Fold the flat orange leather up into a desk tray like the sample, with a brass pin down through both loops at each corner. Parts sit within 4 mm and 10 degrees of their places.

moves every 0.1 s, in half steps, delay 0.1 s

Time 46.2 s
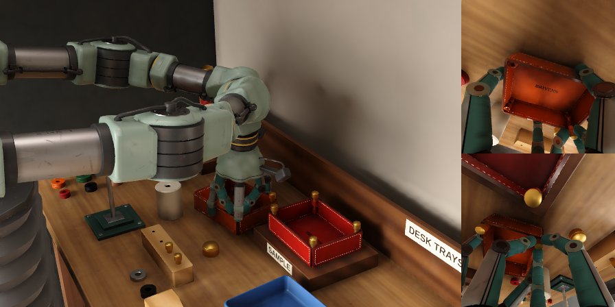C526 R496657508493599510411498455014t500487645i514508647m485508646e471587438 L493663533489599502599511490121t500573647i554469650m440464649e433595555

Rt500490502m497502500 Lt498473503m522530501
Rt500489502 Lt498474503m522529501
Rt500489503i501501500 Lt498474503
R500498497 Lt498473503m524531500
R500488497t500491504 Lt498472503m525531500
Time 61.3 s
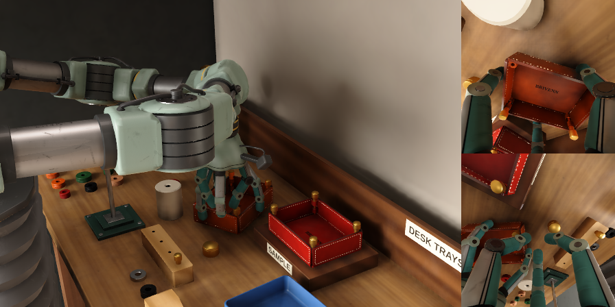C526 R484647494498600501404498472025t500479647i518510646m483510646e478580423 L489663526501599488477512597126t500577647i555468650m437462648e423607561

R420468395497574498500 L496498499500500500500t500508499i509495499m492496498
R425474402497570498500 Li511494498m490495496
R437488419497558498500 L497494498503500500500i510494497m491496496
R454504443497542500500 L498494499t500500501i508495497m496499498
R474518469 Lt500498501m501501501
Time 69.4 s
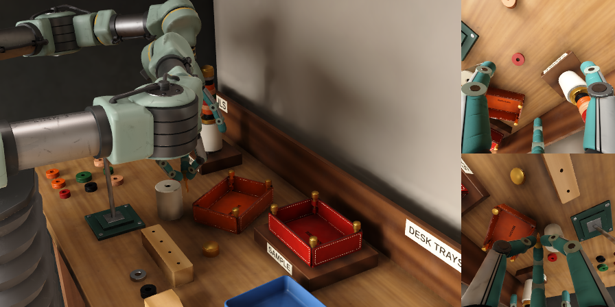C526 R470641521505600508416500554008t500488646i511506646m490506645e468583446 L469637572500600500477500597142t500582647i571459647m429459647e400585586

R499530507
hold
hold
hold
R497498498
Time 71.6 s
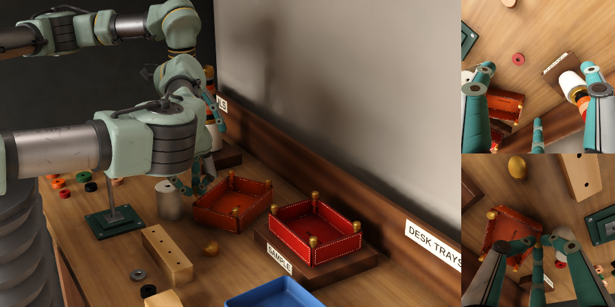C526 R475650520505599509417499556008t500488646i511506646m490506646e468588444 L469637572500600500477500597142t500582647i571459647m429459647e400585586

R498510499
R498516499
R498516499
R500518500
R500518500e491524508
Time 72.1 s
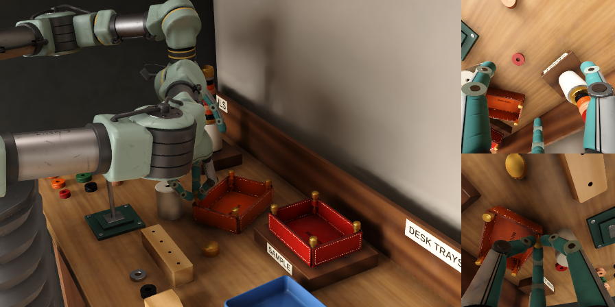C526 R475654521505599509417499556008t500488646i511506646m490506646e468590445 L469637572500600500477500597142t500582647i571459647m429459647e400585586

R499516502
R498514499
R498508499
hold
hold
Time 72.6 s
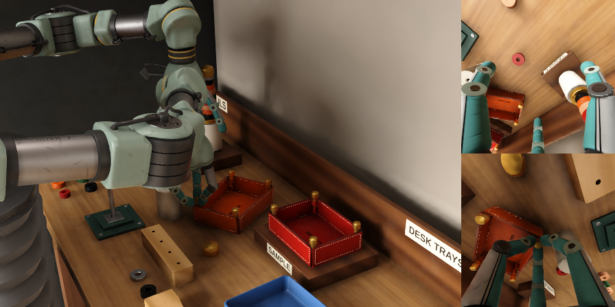C526 R475656521505599509417499556008t500488646i511506646m490506646e467593445 L469637572500600500477500597142t500582647i571459647m429459647e400585586

Rt500509495i488492493m510494494
Rt500503498i496497498m504498498
Rt500499500i501500500m499500500
Rt500498500i502501500m498501500
Rt500497500i503502500m497502500
Rt500496500i503502500m496502500
Rt500494500i506503500m494504500
hold
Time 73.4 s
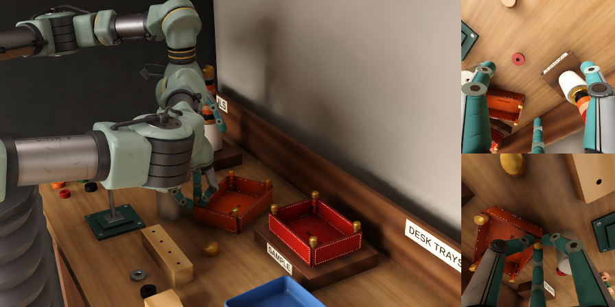C526 R475657521505599509417499556019t500482646i515508646m485508646e467594445 L469637572500600500477500597142t500582647i571459647m429459647e400585586

Ri503502500m497502501
Rt500498501
R500494497
R500484497
R500468497
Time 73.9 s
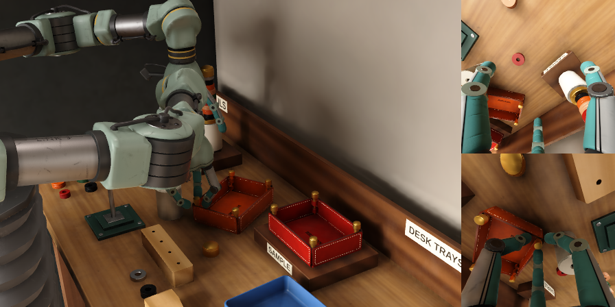C526 R475656521505599509417499556026t500478647i518510646m482510647e467593445 L469637572500600500477500597142t500582647i571459647m429459647e400585586

R495448493499500502500
R492430488
R486414479492500504500
R483406471489500504500
R481408467488500506500
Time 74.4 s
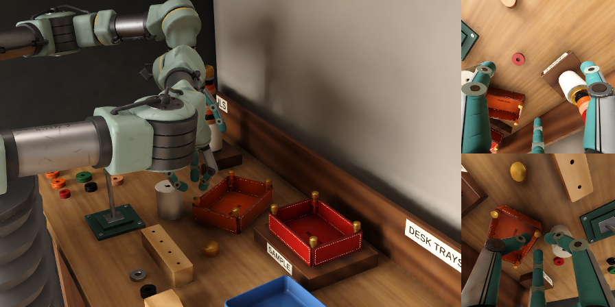C526 R473642518503600506417499556026t500478647i518510646m482510647e469583444 L469637572500600500477500597142t500582647i571459647m429459647e400585586

R482420468489500507500
R486438473
R489456481495500503500
R493476489
hold
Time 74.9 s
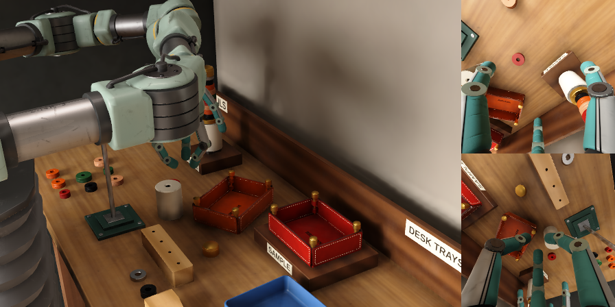C526 R471629514500600501417500556026t500478647i518510646m482510647e470573443 L469637572500600500477500597142t500582647i571459647m429459647e400585586

hold
R498498496
hold
hold
hold
hold
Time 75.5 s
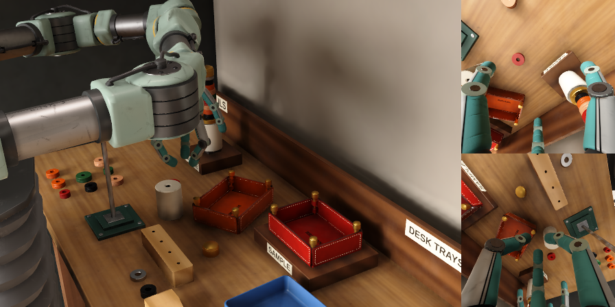C526 R471629513500600500417500556026t500478647i518510646m482510647e470573443 L469637572500600500477500597142t500582647i571459647m429459647e400585586

hold
hold
hold
hold
hold
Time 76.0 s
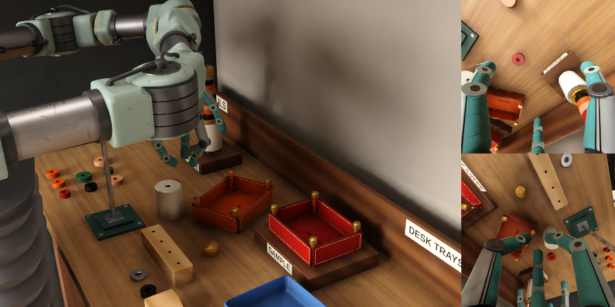C526 R471629513500600500417500556026t500478647i518510646m482510647e470573443 L469637572500600500477500597142t500582647i571459647m429459647e400585586

hold
hold
hold
hold
hold
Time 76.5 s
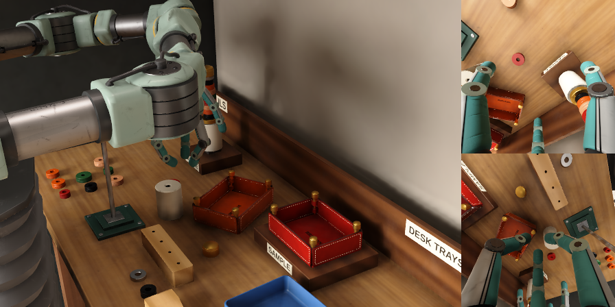C526 R471629513500600500417500556026t500478647i518510646m482510647e470573443 L469637572500600500477500597142t500582647i571459647m429459647e400585586

done
